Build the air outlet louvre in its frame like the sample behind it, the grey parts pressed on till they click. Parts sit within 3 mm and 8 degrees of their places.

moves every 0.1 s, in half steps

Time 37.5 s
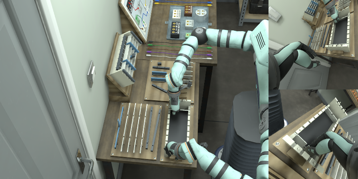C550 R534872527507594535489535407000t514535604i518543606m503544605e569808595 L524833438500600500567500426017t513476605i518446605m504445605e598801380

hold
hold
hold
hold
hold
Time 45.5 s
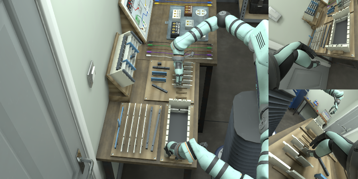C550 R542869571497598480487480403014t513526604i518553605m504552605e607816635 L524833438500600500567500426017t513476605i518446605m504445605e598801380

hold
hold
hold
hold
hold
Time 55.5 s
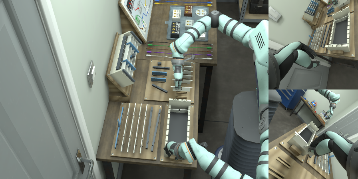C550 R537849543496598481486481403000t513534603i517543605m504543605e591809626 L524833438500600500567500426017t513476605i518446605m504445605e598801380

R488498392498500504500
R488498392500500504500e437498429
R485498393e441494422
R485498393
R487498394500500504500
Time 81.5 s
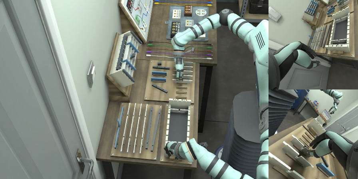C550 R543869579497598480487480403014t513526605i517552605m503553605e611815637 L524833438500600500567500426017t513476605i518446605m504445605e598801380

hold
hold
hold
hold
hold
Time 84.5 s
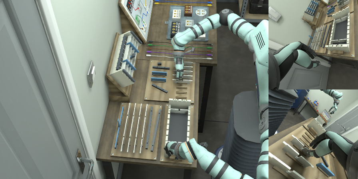C550 R543869579497598480487480403014t513526605i517552605m503553605e611815637 L524833438500600500567500426017t513476605i518446605m504445605e598801380

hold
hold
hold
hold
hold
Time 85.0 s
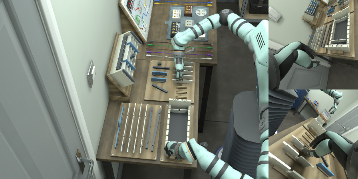C550 R543869579497598480487480403014t513526605i517552605m503553605e611815637 L524833438500600500567500426017t513476605i518446605m504445605e598801380

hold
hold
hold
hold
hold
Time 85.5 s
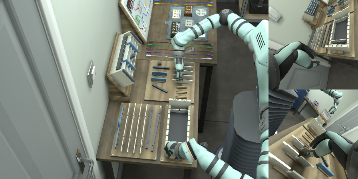C550 R543869579497598480487480403014t513526605i517552605m503553605e611815637 L524833438500600500567500426017t513476605i518446605m504445605e598801380

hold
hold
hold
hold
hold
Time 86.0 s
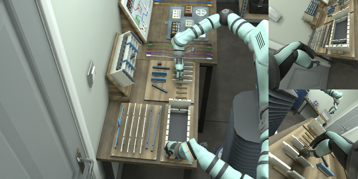C550 R543869579497598480487480403014t513526605i517552605m503553605e611815637 L524833438500600500567500426017t513476605i518446605m504445605e598801380

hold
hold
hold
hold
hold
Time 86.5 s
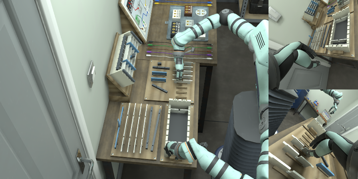C550 R543869579497598480487480403014t513526605i517552605m503553605e611815637 L524833438500600500567500426017t513476605i518446605m504445605e598801380

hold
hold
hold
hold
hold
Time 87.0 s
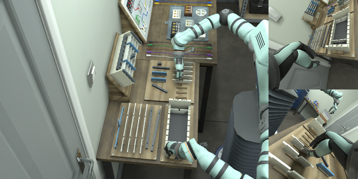C550 R543869579497598480487480403014t513526605i517552605m503553605e611815637 L524833438500600500567500426017t513476605i518446605m504445605e598801380

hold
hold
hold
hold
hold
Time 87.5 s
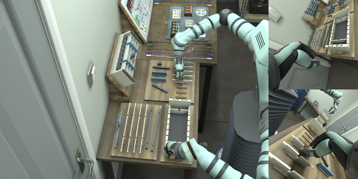C550 R543869579497598480487480403014t513526605i517552605m503553605e611815637 L524833438500600500567500426017t513476605i518446605m504445605e598801380

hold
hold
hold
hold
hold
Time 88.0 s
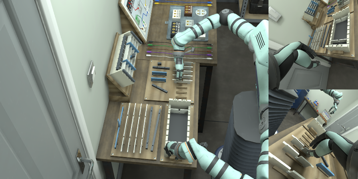C550 R543869579497598480487480403014t513526605i517552605m503553605e611815637 L524833438500600500567500426017t513476605i518446605m504445605e598801380

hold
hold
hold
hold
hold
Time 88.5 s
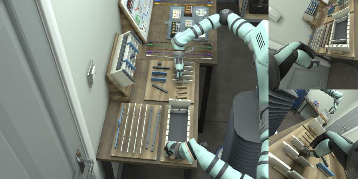C550 R543869579497598480487480403014t513526605i517552605m503553605e611815637 L524833438500600500567500426017t513476605i518446605m504445605e598801380

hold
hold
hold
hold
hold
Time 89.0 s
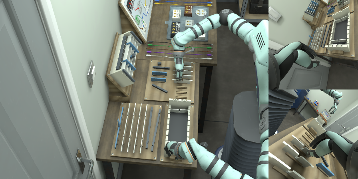C550 R543869579497598480487480403014t513526605i517552605m503553605e611815637 L524833438500600500567500426017t513476605i518446605m504445605e598801380

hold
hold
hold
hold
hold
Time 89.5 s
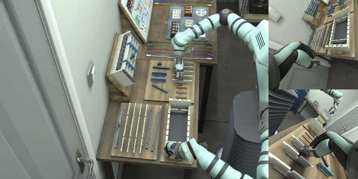C550 R543869579497598480487480403014t513526605i517552605m503553605e611815637 L524833438500600500567500426017t513476605i518446605m504445605e598801380

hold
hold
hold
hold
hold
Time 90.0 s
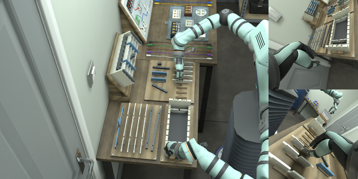C550 R543869579497598480487480403014t513526605i517552605m503553605e611815637 L524833438500600500567500426017t513476605i518446605m504445605e598801380

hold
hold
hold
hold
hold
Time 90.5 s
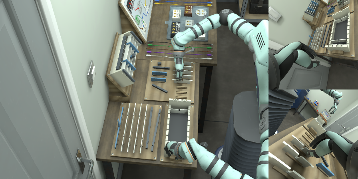C550 R543869579497598480487480403014t513526605i517552605m503553605e611815637 L524833438500600500567500426017t513476605i518446605m504445605e598801380

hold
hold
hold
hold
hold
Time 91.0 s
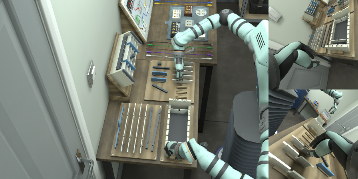C550 R543869579497598480487480403014t513526605i517552605m503553605e611815637 L524833438500600500567500426017t513476605i518446605m504445605e598801380

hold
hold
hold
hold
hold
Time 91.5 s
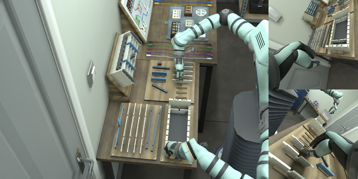C550 R543869579497598480487480403014t513526605i517552605m503553605e611815637 L524833438500600500567500426017t513476605i518446605m504445605e598801380

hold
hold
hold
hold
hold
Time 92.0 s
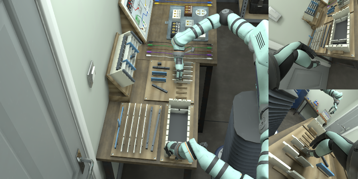C550 R543869579497598480487480403014t513526605i517552605m503553605e611815637 L524833438500600500567500426017t513476605i518446605m504445605e598801380

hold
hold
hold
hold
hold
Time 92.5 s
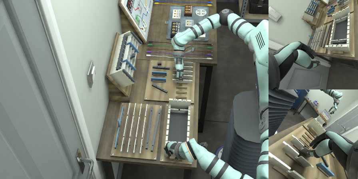C550 R543869579497598480487480403014t513526605i517552605m503553605e611815637 L524833438500600500567500426017t513476605i518446605m504445605e598801380

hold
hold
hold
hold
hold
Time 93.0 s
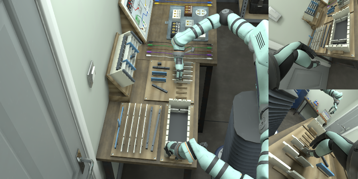C550 R543869579497598480487480403014t513526605i517552605m503553605e611815637 L524833438500600500567500426017t513476605i518446605m504445605e598801380

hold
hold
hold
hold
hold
